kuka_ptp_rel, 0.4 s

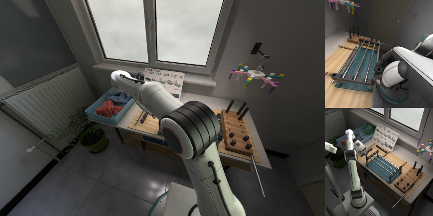R joints -55 29 75 -83 137 111, 483 341 247, 33 -12 -94, -21 -98 5, 12, tips 21 50 176, 34 83 178, 9 82 177, -14 61 80, -31 59 72. Torso joints 458. Base. Camera 20 183 730, 70 21 -68, 29 -96 0

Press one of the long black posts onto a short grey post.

PTP_REL {A1 0.01, A2 0.60, A3 1.49, A4 2.50, A5 -3.16, A6 3.29}
GRIP(0.0)
SET_thumb({thumb_x 0.5, thumb_y 2.0, thumb_z -1.9})
SET_index({index_x 0.2, index_y 1.9, index_z 1.0})
SET_middle({middle_x -0.3, middle_y 1.1, middle_z -0.1})
